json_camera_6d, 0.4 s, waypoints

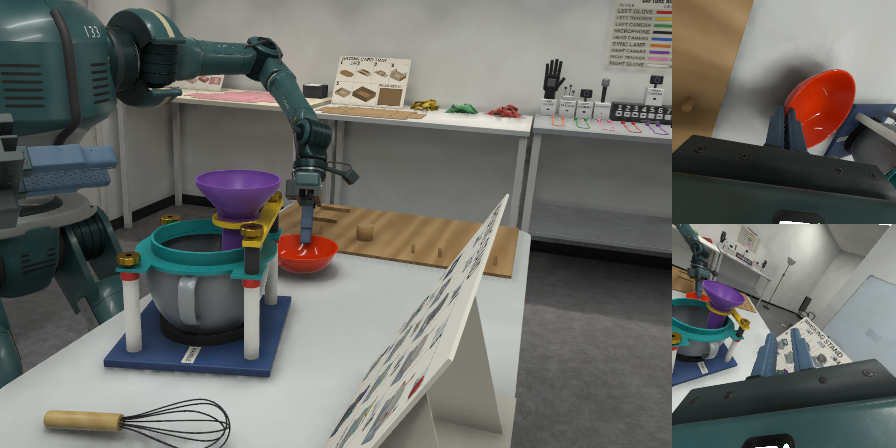R -222 -53 589, 79 -14 60, 47 -49 -73, 20. L -59 28 1242, -6 99 -15, -3 -16 -99, 3. Base. Camera 439, 4 -96 -29
{"right": {"position": [-0.222, -0.053, 0.589], "rotation": [-0.398, -0.858, 0.324, 0.471, -0.494, -0.731], "gripper": 0.020}, "left": {"position": [-0.059, 0.028, 1.242], "rotation": [0.998, 0.055, -0.037, -0.028, -0.156, -0.987], "gripper": 0.003}, "base": [0.000, 0.000, 0.000]}

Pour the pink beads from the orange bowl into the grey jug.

{"right": {"position": [-0.222, -0.053, 0.589], "rotation": [-0.397, -0.859, 0.324, 0.471, -0.494, -0.731], "gripper": 0.020}, "left": {"position": [-0.060, 0.037, 1.246], "rotation": [0.998, 0.047, -0.031, -0.024, -0.151, -0.988], "gripper": 0.000}, "base": [0.000, 0.000, 0.000]}
